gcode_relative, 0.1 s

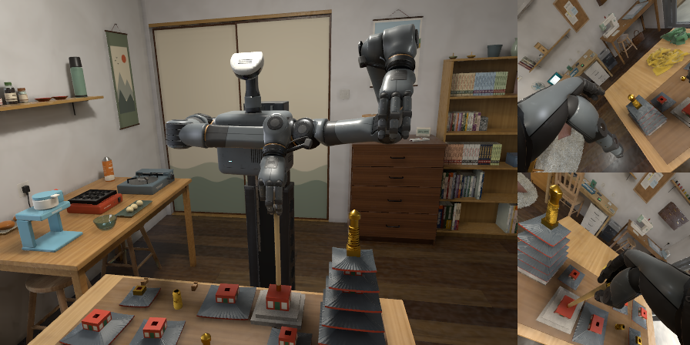R 516 239 334, 0 0 -100, 100 10 0, 15, tips 17 31 124, 25 63 125, 6 63 125, -13 42 58. L 497 505 545, 0 -1 -100, -100 0 0, 96, tips 17 13 122, 29 -106 123, 6 -107 125, -18 -107 121. Base. Camera 1344 505 681, -90 -34 -28, -34 94 -4

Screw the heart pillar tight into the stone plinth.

T1 G91 G1 X0.1 Y-1.0 Z-0.2 A0.2 B0.6 C11.6 S21.7
